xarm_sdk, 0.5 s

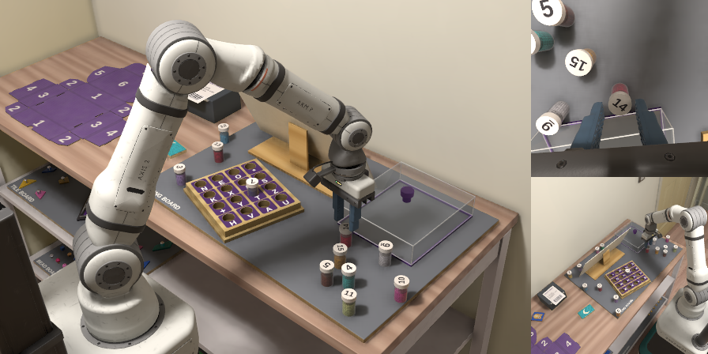R 498 -212 82, 0 0 -100, 16 99 0, 35. Base. Camera -397 -885 996, 57 58 -58, 68 -73 -5
arm.set_servo_cartesian([498.0, -212.4, 82.1, 179.8, -0.3, 170.6])
arm.set_gripper_position(272)
base.move(0.0, 0.0, 0.0)

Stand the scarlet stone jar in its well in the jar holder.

arm.set_servo_cartesian([497.9, -212.0, 65.3, 179.9, -0.3, 170.6])
base.move(0.3, 0.0, 0.0)
